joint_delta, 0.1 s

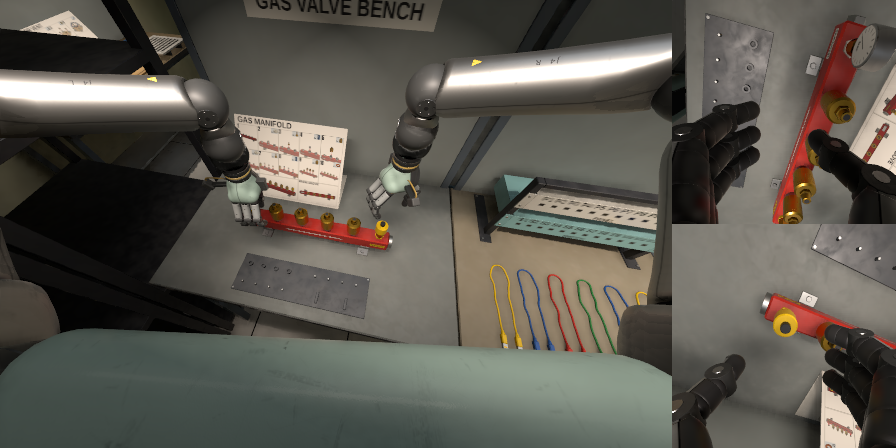R joints 109 27 -116 104 -70 13 58, 517 -130 246, -1 1 -100, -29 96 1, 71, tips 0 -44 145, 23 43 146, 0 44 147, -23 43 146. L joints 108 45 -117 111 -72 6 -25, 493 239 225, 0 0 -100, 100 0 0, 41, tips 0 31 145, 23 -29 147, 0 -28 146, -23 -29 146. Torso joints 895. Base. Head 2 57. Camera 126 4 748, 54 2 -84, 4 -100 0

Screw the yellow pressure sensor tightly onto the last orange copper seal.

R506499498499500507459499t500500500i500500500m500499500r500500501 L499499500498501500499499t500500500i500500500m500500500r500500500 B500500500
